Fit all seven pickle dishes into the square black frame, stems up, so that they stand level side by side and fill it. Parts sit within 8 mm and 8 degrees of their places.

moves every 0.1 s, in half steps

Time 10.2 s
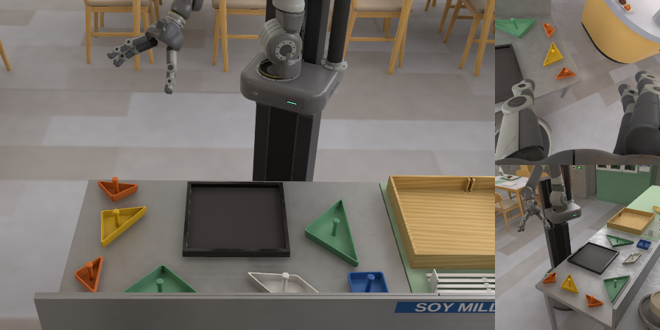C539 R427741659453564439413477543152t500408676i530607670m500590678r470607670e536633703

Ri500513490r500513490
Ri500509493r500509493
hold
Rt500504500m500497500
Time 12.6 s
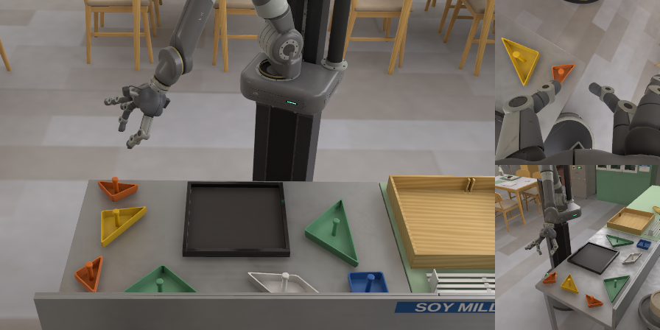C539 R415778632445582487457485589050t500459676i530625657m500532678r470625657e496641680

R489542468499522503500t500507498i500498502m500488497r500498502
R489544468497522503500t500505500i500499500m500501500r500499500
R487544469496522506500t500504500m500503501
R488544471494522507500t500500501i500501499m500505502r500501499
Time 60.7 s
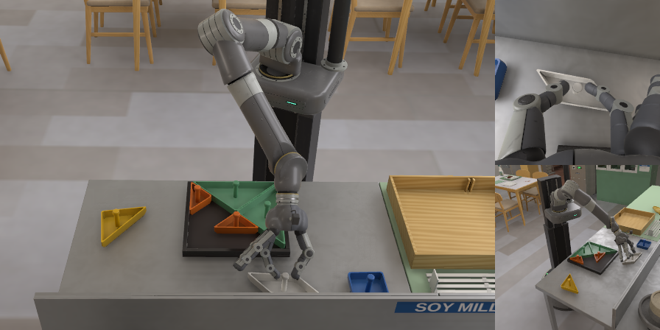C539 R533809525499573431401492493026t500474676i530625657m500523678r470624657e486688624

R499524498500500500500t500505500m500495500e490526491
R499514498t500505500m500495500
R500506500t500505500m500495500
R501502502t500505500m500495500
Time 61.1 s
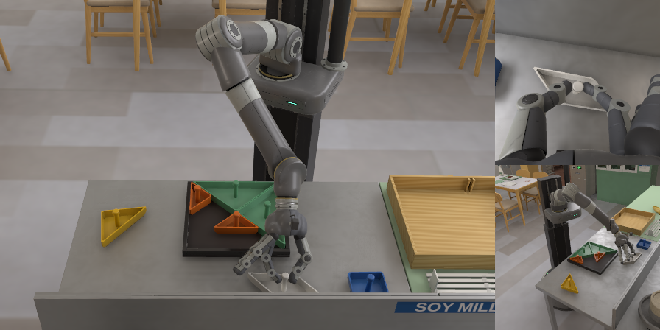C539 R533812524500573431401492493016t500479676i530625657m500518678r470624657e485691623

Rt500505500m500494500
Rt500501500m500498500
Rt500503499i500498502m500495498r500498502
Rt500503498i500493506m500494497r500493506
Rt500505498m500492497
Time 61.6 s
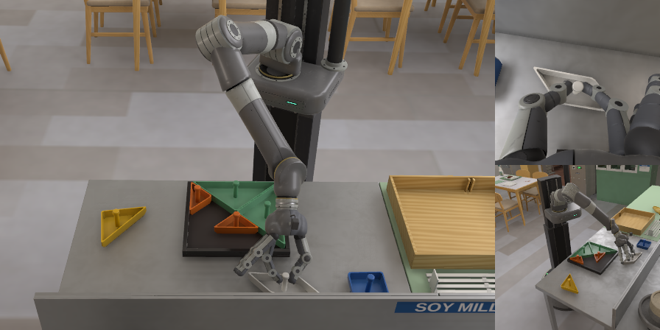C539 R533812525500573432401492493012t500481676i530621660m500516678r470621660e485691623

Ri500492506r500492506
R500498500t500505499i500492506r500492506
R499486503i500492506r500492506
R498472505i500492505r500492505
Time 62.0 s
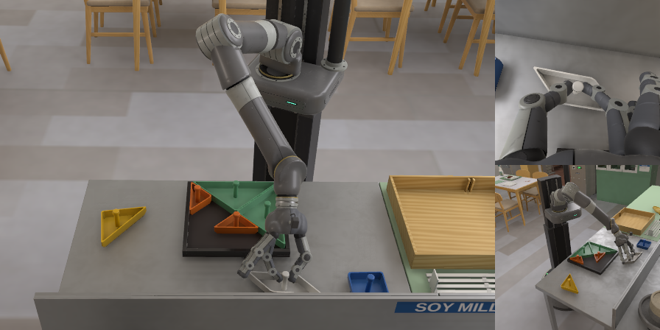C539 R533810525500573432401493493011t500481676i530612667m500516678r470612667e485690623

R489458520i500494504m500492497r500494504
R478450535500498500500i500495503r500495503
R466454558500496500500t500505498i500495503r500495503
R456466575500496500500e455458564
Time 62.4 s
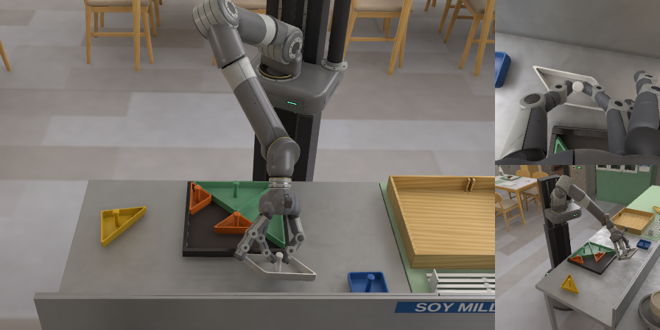C539 R527800535501573431401492491011t500481676i530605671m500516678r470605671e482680632

R450482582500496500500e445474566
R448496583500496500500e445484566
R451502584500496500500e445490566
R452502581500496500500e449492569
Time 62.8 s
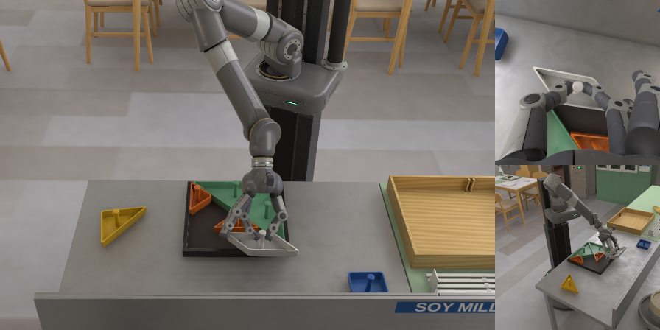C539 R516799553502573431401492488011t500482676i530603672m500516678r470603672e470675647

R456502575500496500500e454494567
R462502564502496499500e463496561
R476500541e476498541
R487502521e489500520
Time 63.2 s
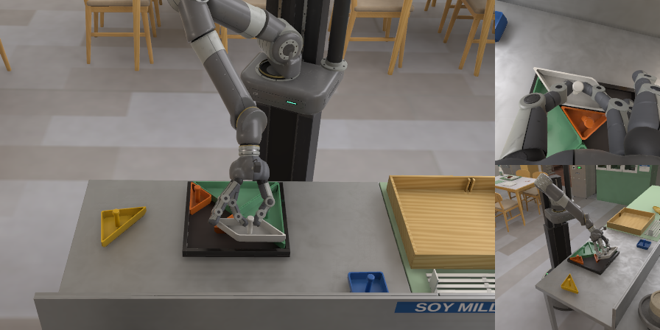C539 R509799565504573432401492486011t500482676i530603672m500516678r470603672e462674659

Re498500505
hold
R500498500
hold
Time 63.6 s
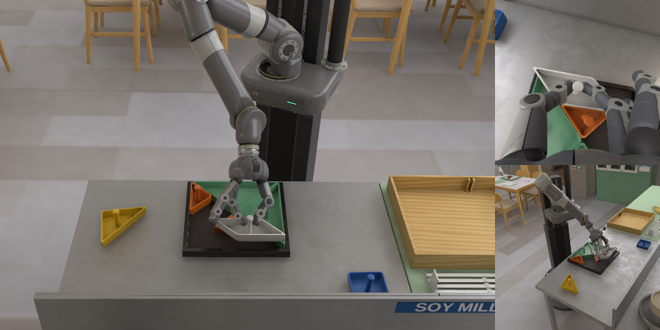C539 R509800566504573432401492486010t500482676i530603672m500516678r470603672e462674660

R500500500
R499506498
R499512498
R499520498503500501500
